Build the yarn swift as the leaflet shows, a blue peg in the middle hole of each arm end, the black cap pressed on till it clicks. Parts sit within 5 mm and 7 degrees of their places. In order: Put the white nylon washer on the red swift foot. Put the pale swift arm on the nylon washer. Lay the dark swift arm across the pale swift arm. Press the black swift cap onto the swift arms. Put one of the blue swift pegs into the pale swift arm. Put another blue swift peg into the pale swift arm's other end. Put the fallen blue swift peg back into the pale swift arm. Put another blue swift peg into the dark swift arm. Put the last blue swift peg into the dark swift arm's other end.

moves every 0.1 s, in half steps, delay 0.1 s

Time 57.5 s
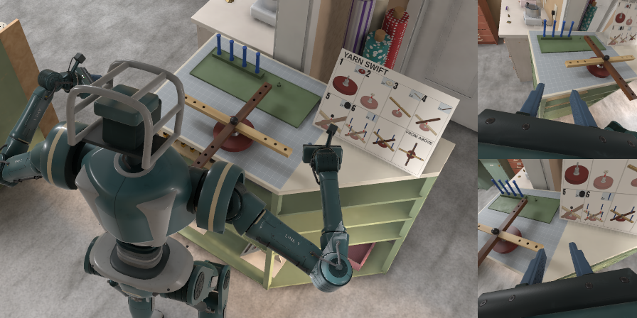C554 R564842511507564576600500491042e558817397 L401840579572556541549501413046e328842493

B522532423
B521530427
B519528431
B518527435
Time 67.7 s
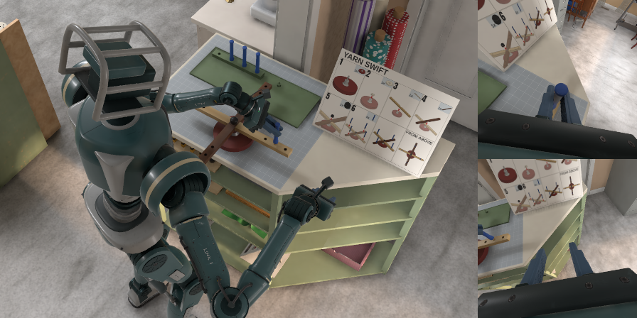C554 R565842469546564561580500439042e495816375 L537859540574563478471500404013e429856568

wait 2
L501502498
L501506498
L500508500
L500510500
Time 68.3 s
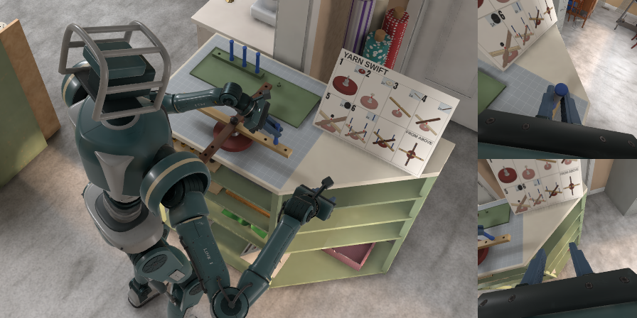C554 R565842469547564561580500439042e495816375 L537860540574563478471500404013e429856568

L500510500
L500510500
L500506500
L500504500
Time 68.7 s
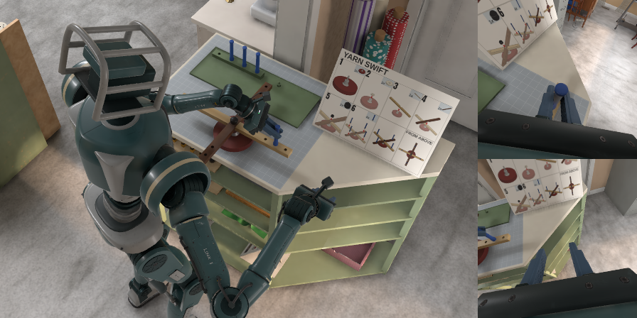C554 R565842469546564561580500439042e495816375 L537862540574563478471500404013e429856567

L500502500500500500525
hold
hold
hold
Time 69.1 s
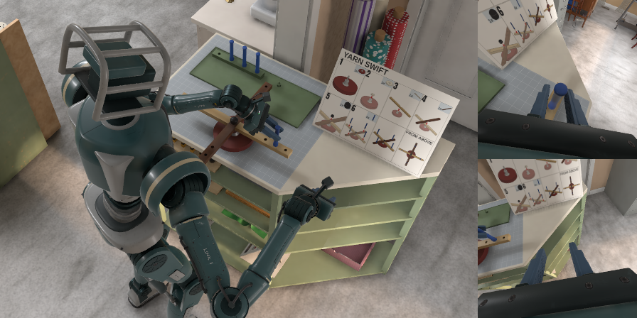C554 R565842469546564561580500439042e495816375 L537863540574563478471500404032e428856567

hold
hold
L497496501
L481484505
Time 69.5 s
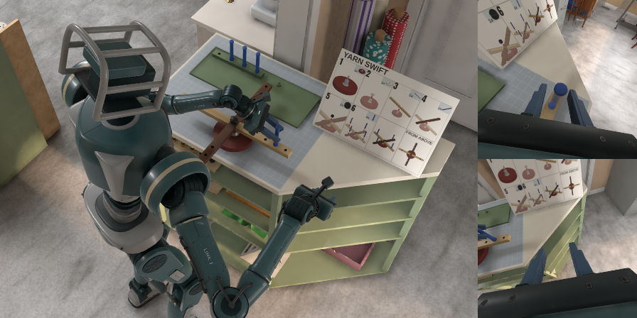C554 R565842469546564561580500439042e495816375 L537863540574563478471500404038e428856567

L464470511
L445456519
L434448531500498500496
L437462558500494500500e452500535
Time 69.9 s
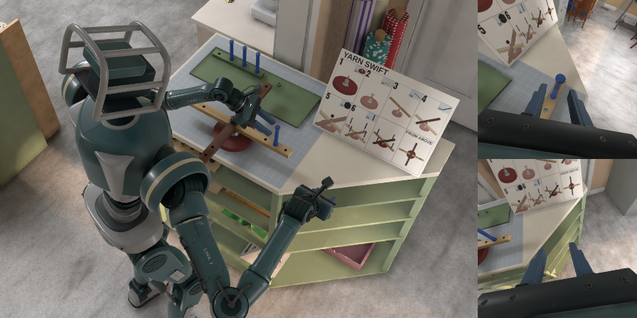C554 R565842469546564561580500439042e495816375 L528855543574563478471500404038e424857571

L447486585500490500500e443500534
L457502600500488500500
L464508604500486500500
L464512606500486500500
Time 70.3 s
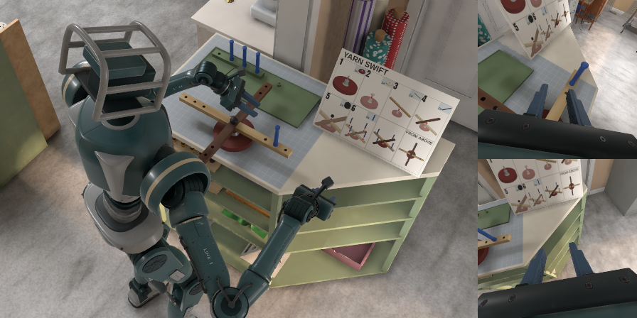C554 R565842469546564561580500439042e495817375 L517852561576563483479500402034e413856578

L464512606500486500500
L464512606500484500500
L464512606500484500500
L463512605500486500500e456488516
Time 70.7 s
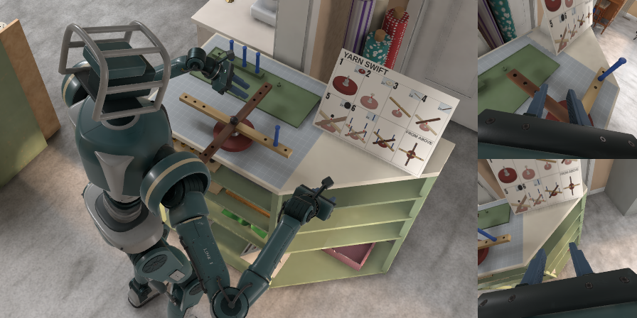C554 R565842469546564561580500439042e495817375 L510855584577563492490500401034e401853585

L463512605500486500500
L463512605500484500500
L464512606500484500500
L464512606500484500500
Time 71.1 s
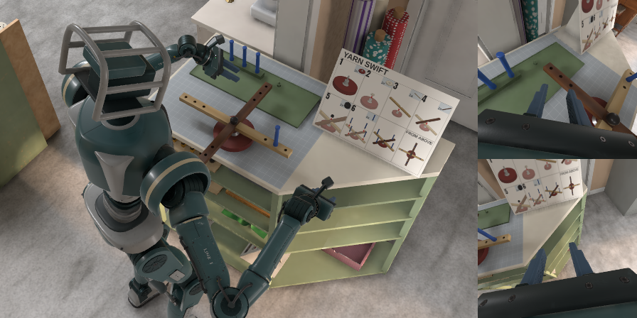C554 R565842469546564561580500439042e495817375 L502857606578563500500500400034e392850588

L464512606500486500500
L464512604502486501500
L463510605502484501500e493488512
L463510605500484500500e500488512
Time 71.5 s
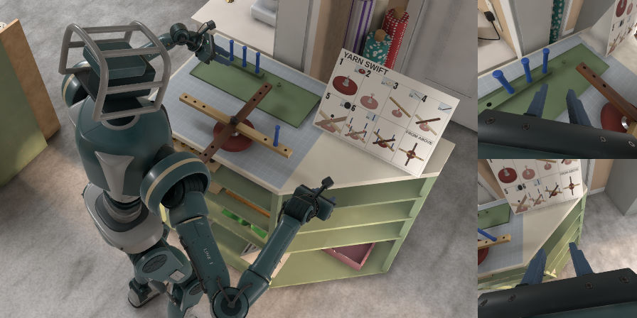C554 R565842469546564561580500439042e495817375 L494860629577563509511500401034e387846592

L469514602500486500500e506486513
L488524594500488500500e525488512
L508536578500490500500
L523536548500494500500
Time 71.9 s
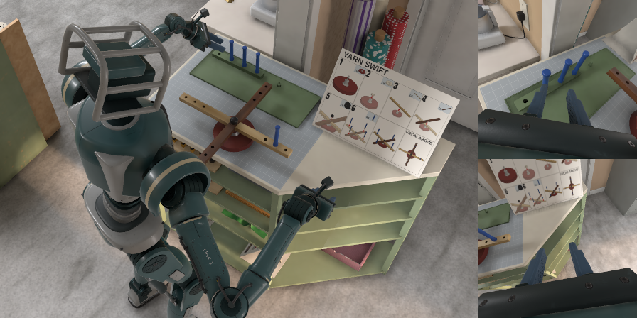C554 R565842469547564561580500439042e495817375 L489864650576563516521499402034e389844594

L528530520
L520516505
hold
hold
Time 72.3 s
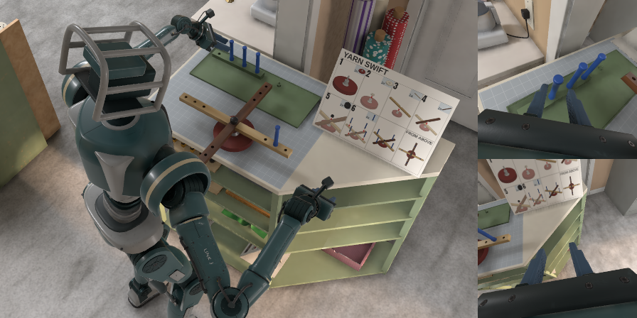C554 R565842469546564561580500439042e495817375 L494869655576563517522500403034e397843595

hold
L507508504
L517516507
L526522508
L526522508502498501500
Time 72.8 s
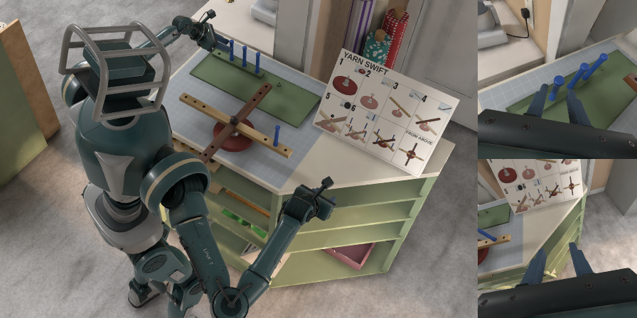C554 R565842469547564561580500439042e495817375 L495870656576563517522500403034e399843595

L522518506
L514512503
L508506502
hold
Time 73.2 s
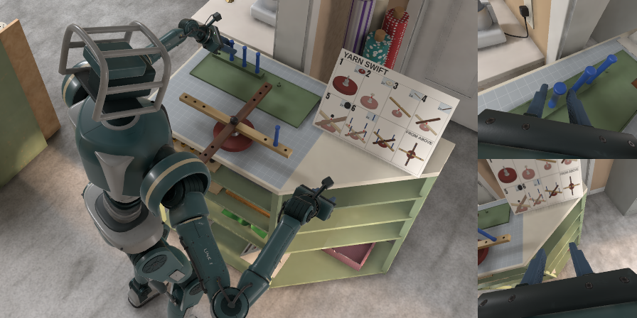C554 R565842469547564561580500439042e495817375 L500874657575563518523501403034e405843595

hold
L500500500500500500477
hold
hold
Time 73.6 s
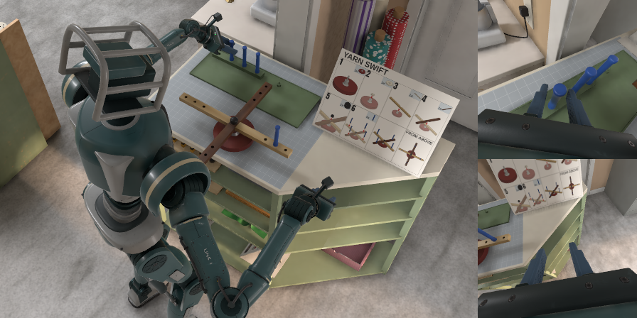C554 R565842469547564561580500439042e495817375 L500874657575563518523501403030e405843595

hold
hold
L500500500500500500496
L500496500
L500474500
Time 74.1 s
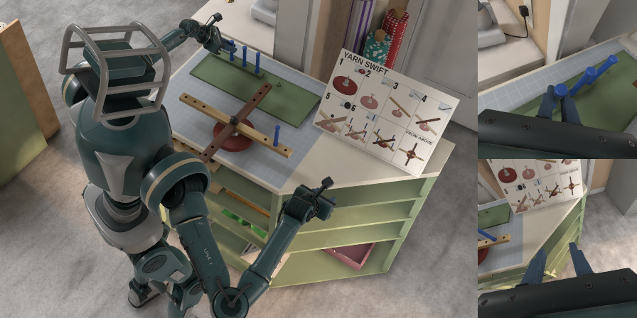C554 R565842469547564561580500439042e495817375 L500874657575563518523501403013e405843595

L498450496
L489428480500504500500
L478420458500510500500
L466436430500516500500e444504500
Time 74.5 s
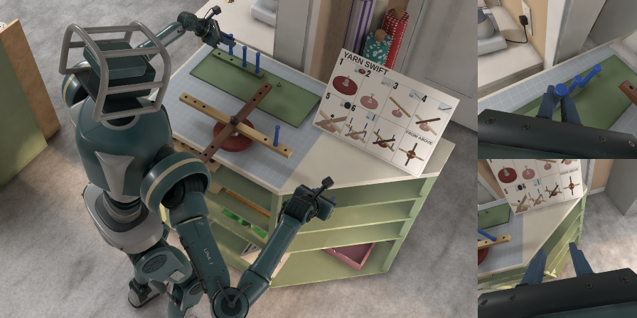C554 R565842469546564561580500439042e495817375 L499863654576563517521501402013e402841596

L456460408497522501500e433514489
L452476399497524501500
L451478396500524500500
L452480394500524500500
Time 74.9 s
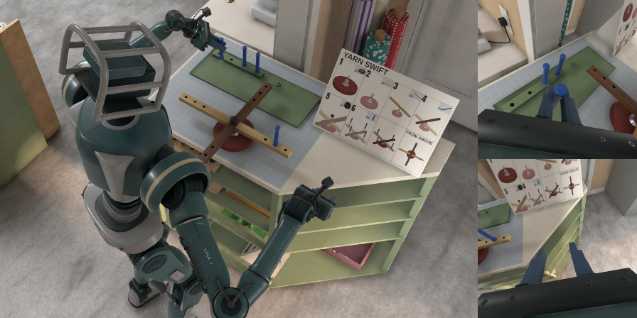C554 R565842469546564561580500439042e495817375 L490854635577563506507501400013e388843595

L450480393500524500500
L449480395498524499500
L448480397497524501500e439494481
L448480397499524502500e445494480
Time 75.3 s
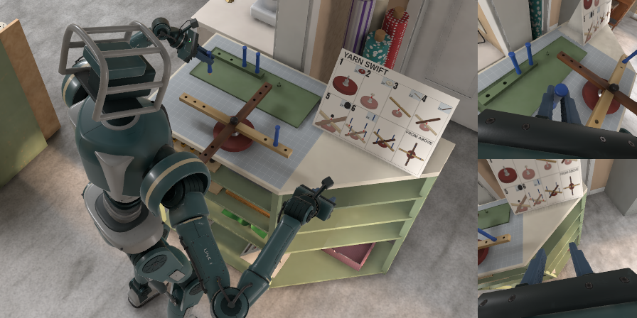C554 R565842469546564561580500439042e495817375 L480850615577563494492501400013e373842592

L451484396500524500500
L456502408500522500500
L465524425498518499500
L479538456498512499500
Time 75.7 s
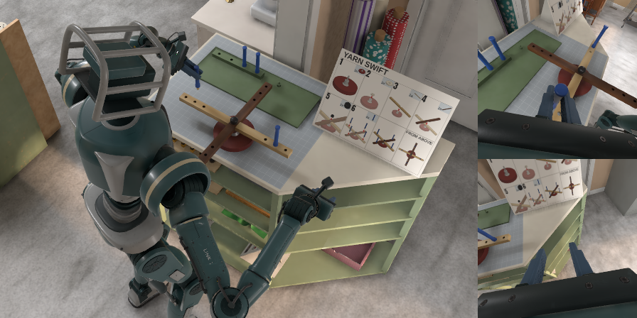C554 R565842469546564561580500439042e495817375 L469848592575564481474501403013e361841587

L491540483
L498528499
hold
hold
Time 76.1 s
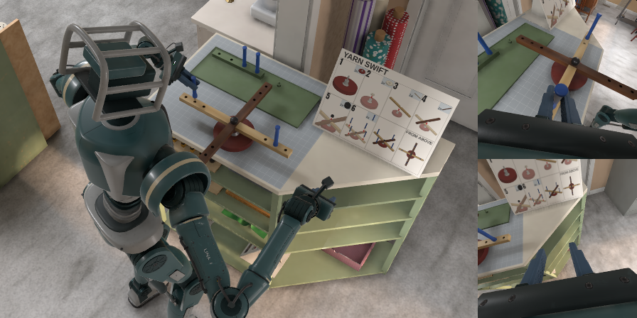C554 R565842469546564561580500439042e495817375 L467855589574563478471500404013e357843582

hold
L500500500500500504500
L499502497
L499506497499500502500
